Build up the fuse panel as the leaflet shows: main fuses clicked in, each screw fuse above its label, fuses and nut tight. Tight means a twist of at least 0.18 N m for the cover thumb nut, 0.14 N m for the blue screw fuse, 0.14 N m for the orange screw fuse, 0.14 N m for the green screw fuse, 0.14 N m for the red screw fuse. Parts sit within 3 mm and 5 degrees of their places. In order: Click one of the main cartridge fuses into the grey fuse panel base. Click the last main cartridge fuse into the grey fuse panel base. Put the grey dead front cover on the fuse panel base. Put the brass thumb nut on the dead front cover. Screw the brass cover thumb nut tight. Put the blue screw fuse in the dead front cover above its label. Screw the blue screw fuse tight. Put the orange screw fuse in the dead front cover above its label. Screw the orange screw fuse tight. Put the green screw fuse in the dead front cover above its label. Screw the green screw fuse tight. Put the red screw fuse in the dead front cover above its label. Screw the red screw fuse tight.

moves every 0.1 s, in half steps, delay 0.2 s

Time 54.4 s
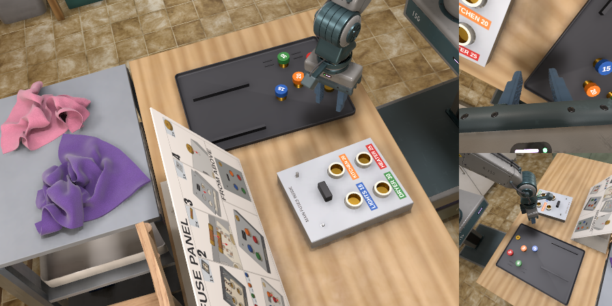C556 R533730435500600500423500564040e583614481

R510534594500546500500
R509530577500534500500
R507526558500524500500
R503516530
R500504510502504499500
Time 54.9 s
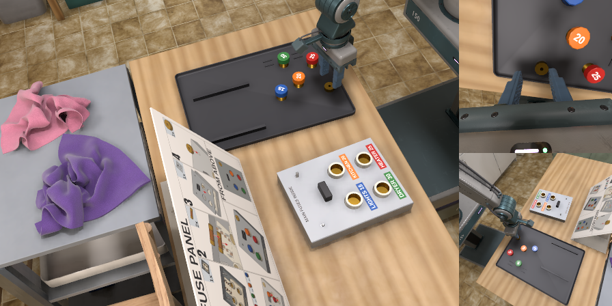C556 R536738458500600500452500588040e585612488

hold
hold
R500522497
R499542496
R498546497
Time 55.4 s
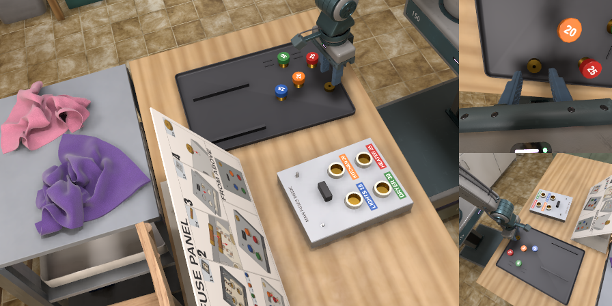C556 R536740459500600501454500589040e583613487

R499534498
R500522500
R500516500
hold
hold
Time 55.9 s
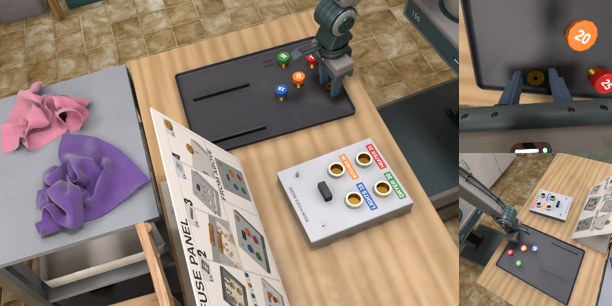C556 R536749458501600501454500589040e578617484

R500500500500500500460
hold
hold
hold
hold
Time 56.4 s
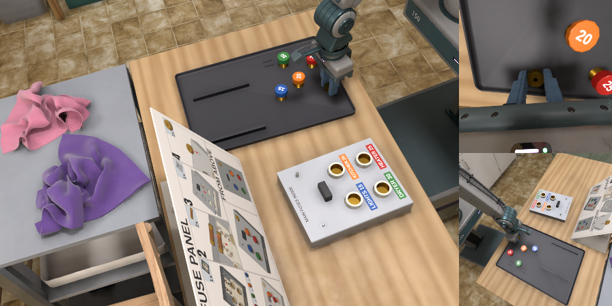C556 R536749458501600501454499589023e577617484

hold
R500480500
R500458500500498500500
R499436496500492500500
R495424484500484500500
R485428455500472500500
R476440430500464500500
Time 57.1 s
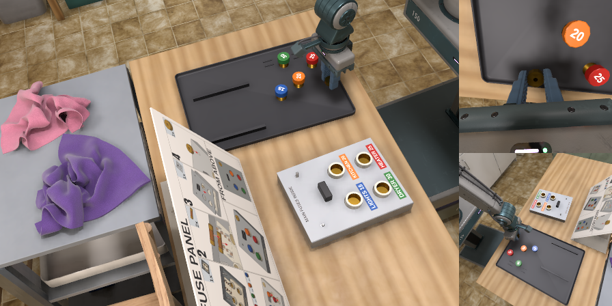C556 R536739457500600501450500587023e585612487

R469456412500460500500
R467470406500460500500
R466482402500460500500
R465490400500462500500
R465498400500462500500
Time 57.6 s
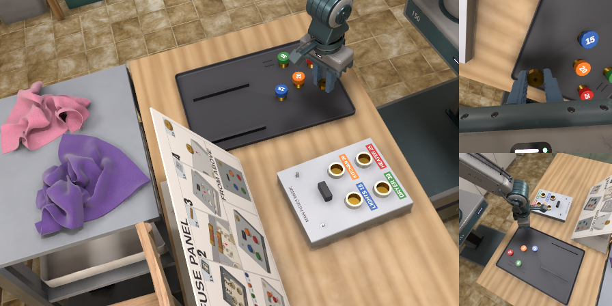C556 R528726437501600501424500565023e581616481

R465504400497460500500
R466512402498460501500
R466518405498460501500
R468524408498464501500
R470530417498470501500
